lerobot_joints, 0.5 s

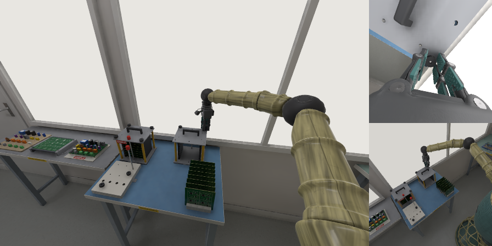R joints 111 42 60 71 110 81 -59, 907 -385 1063, -1 0 -100, 99 -14 -1, 24. Torso joints 679. Base. Camera 138 -25 1554, 85 -23 -48, -26 -97 0
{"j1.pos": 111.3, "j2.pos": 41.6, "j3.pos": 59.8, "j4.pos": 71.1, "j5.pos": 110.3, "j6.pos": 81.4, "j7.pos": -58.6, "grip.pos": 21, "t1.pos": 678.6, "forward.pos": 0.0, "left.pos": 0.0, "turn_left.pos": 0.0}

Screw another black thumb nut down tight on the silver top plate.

{"j1.pos": 111.4, "j2.pos": 41.6, "j3.pos": 59.7, "j4.pos": 71.1, "j5.pos": 110.5, "j6.pos": 81.3, "j7.pos": -57.4, "grip.pos": 31, "t1.pos": 678.7, "forward.pos": 0.0, "left.pos": 0.0, "turn_left.pos": 0.0}
